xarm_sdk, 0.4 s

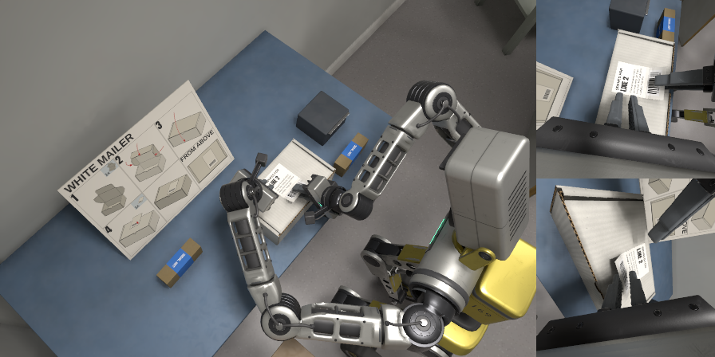R 451 63 118, 70 -6 -71, 71 -5 71, 14. L 527 115 146, -1 -57 -82, -100 8 -4, 12. Base. Camera 289 503 1217, 21 -35 -91, -82 -57 3
right.set_servo_cartesian([451.3, 63.5, 117.6, 135.2, 0.1, 85.6])
right.set_gripper_position(109)
left.set_servo_cartesian([526.7, 114.9, 146.1, -176.9, -34.9, -96.2])
left.set_gripper_position(91)
base.move(0.0, 0.0, 0.0)

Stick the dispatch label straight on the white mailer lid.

right.set_servo_cartesian([444.2, 64.0, 122.4, 135.2, 0.1, 85.6])
left.set_servo_cartesian([535.4, 76.6, 129.2, -176.9, -34.9, -96.1])
base.move(0.2, 0.0, 0.0)
